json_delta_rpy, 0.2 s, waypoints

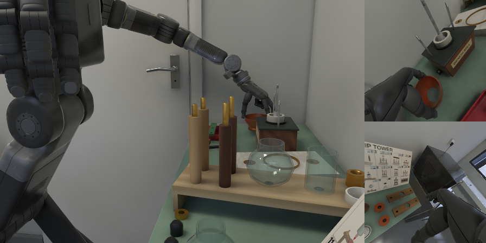R 288 -499 349, 0 0 -100, 50 -87 0, 96, tips 15 -12 123, 21 106 124, 4 106 125, -13 107 122, -28 104 102. L 537 438 71, 0 0 -100, -94 33 0, 88, tips 14 2 125, 24 -101 126, 6 -101 126, -10 -41 58, -21 -40 52. Base. Camera 440 -759 377, -15 95 -26, 99 15 -3

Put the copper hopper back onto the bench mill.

{"right": {"position": {"x": -0.4, "y": -0.3, "z": 0.0}, "rotation": {"roll": 0.1, "pitch": 0.0, "yaw": 0.0}}, "left": {"position": {"x": 0.3, "y": 0.2, "z": 57.1}, "rotation": {"roll": 0.0, "pitch": 0.0, "yaw": 3.0}, "grip": 0.77, "thumb": {"thumb_x": 0.5, "thumb_y": -17.8, "thumb_z": 1.3}, "index": {"index_x": -1.0, "index_y": 10.4, "index_z": 2.3}, "middle": {"middle_x": 0.2, "middle_y": 7.4, "middle_z": 0.1}, "ring": {"ring_x": -1.0, "ring_y": -0.9, "ring_z": -0.9}, "little": {"little_x": 0.3, "little_y": 0.0, "little_z": -0.2}}}
